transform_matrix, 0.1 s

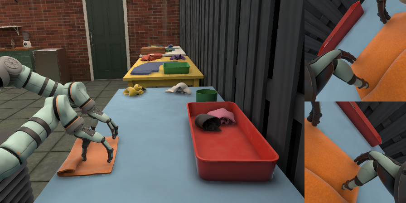R 551 -77 29, 0 -1 -100, 100 0 0, 70, tips 13 -2 105, 18 80 105, 3 80 105. L 533 91 29, -1 1 -100, -100 0 1, 70, tips 13 2 105, 18 -80 105, 3 -81 105. Base. Camera 780 -773 425, -6 96 -29, 100 5 -4
right matrix: 0.003 1.000 0.000 0.551 1.000 -0.003 -0.008 -0.077 -0.008 0.000 -1.000 0.029; gripper: 0.070; thumb: 0.013 -0.002 0.105; index: 0.018 0.080 0.105; middle: 0.003 0.080 0.105
left matrix: -0.001 -1.000 -0.005 0.533 -1.000 0.001 0.009 0.091 -0.009 0.005 -1.000 0.029; gripper: 0.070; thumb: 0.013 0.002 0.105; index: 0.018 -0.080 0.105; middle: 0.003 -0.081 0.105
base: 0.000 0.000 0.000

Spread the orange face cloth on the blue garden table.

right matrix: 0.003 1.000 0.012 0.551 1.000 -0.003 -0.008 -0.077 -0.008 0.012 -1.000 0.016
left matrix: -0.001 -1.000 0.012 0.534 -1.000 0.001 0.003 0.090 -0.003 -0.012 -1.000 0.017; middle: 0.003 -0.080 0.105
